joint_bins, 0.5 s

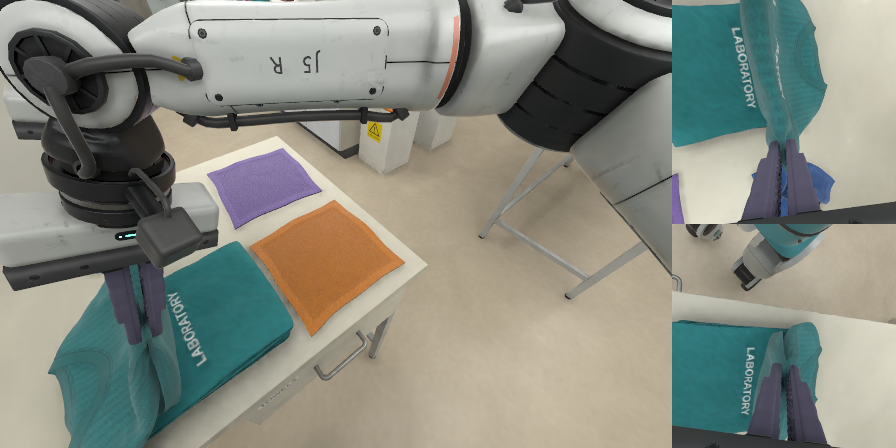R joints 105 -10 -87 88 -65 72 -120, 255 212 1078, -23 30 -93, -57 73 38, 7. L joints 126 43 -127 90 -70 102 -106, 439 356 1078, -23 30 -93, -57 73 37, 7. Torso joints 402. Base. Head 0 49. Camera 148 0 1369, 66 0 -75, 0 -100 0

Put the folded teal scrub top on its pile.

112 150 119 142 121 121 114 8 106 106 131 111 128 117 135 8 128 128 128 128 128 128
